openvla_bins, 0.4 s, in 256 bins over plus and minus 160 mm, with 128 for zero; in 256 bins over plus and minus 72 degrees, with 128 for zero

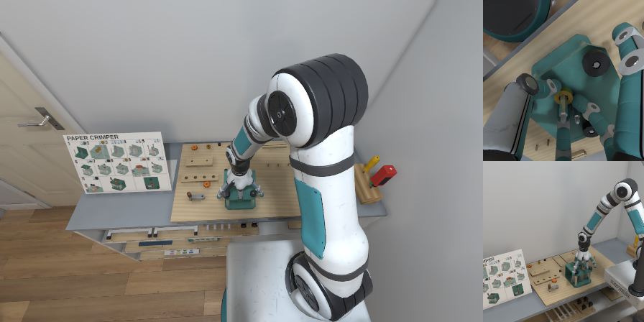R -6 120 859, 0 59 81, -5 -81 59, 22, tips 0 -19 146, 89 -29 145, 11 15 146, -11 15 147, -89 -29 146. Base. Camera 905, 0 -59 -81

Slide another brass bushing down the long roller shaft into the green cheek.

128 128 128 128 128 128 45 128 126 128 129 127 127 130 130 128 126 130 129 126 127 127 128 128 128
